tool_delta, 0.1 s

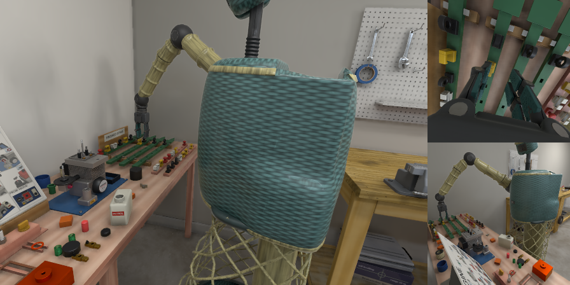R -438 423 1434, 0 100 0, 98 0 -20, 40. Base. Camera 529, 2 29 96, 100 -7 0

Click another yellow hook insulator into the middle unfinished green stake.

R500548492500500500500
